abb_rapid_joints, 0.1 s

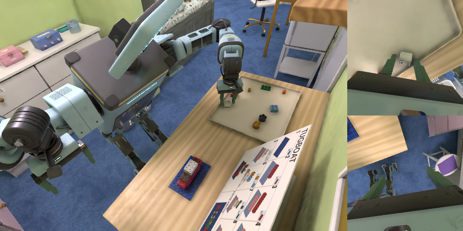R joints 48 101 25 131 125 -109 48, 301 -379 224, 0 0 -100, 0 -100 0, 110. L joints 141 74 -107 130 -87 86 7, 402 330 31, 0 -1 -100, -73 -68 1, 48. Torso joints 283. Base. Camera 743 -357 718, -52 47 -71, 75 66 -11
T_ROB_R: MoveAbsJ [47.7,101.5,24.6,131.2,125.0,-108.9,48.5], vmax, fine, tool0;
T_ROB_R: g_MoveTo 110.0;
T_ROB_L: MoveAbsJ [141.2,74.2,-107.1,129.6,-87.1,85.8,7.4], vmax, fine, tool0;
T_ROB_L: g_MoveTo 47.5;
Set_torso [283.1];
Set_base [0.0,0.0,0.0];

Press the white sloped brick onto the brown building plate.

T_ROB_L: MoveAbsJ [140.9,74.1,-107.1,129.6,-87.4,85.5,8.0], vmax, fine, tool0;
Set_base [-0.2,0.1,0.0];
